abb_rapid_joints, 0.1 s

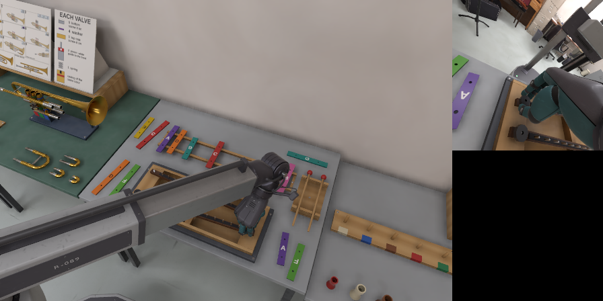R joints 16 77 291 -12 -112 160, 661 -222 66, -1 0 -100, -100 -6 1, 18, tips 15 31 122, 24 62 123, 6 64 123, -8 28 64, -17 31 57. Torso joints 701. Base. Camera 263 -474 1000, 48 43 -76, 68 -74 1
MoveAbsJ [15.5,76.8,290.5,-12.4,-112.3,160.1], vmax, fine, tool0;
g_MoveTo 17.6;
Set_thumb [15.2,30.6,121.9];
Set_index [23.7,62.3,122.8];
Set_middle [6.4,64.2,123.0];
Set_ring [-7.6,28.4,63.8];
Set_little [-17.1,31.3,56.6];
Set_torso [701.0];
Set_base [0.0,0.0,0.0];

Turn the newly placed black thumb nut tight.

MoveAbsJ [15.5,76.9,290.3,-12.4,-112.4,160.1], vmax, fine, tool0;
g_MoveTo 3.0;
Set_thumb [16.6,35.6,120.4];
Set_index [23.2,59.2,122.3];
Set_middle [6.4,61.7,121.8];
Set_ring [-7.7,28.4,62.5];
Set_little [-16.5,31.2,57.7];
Set_base [0.0,0.1,0.0];
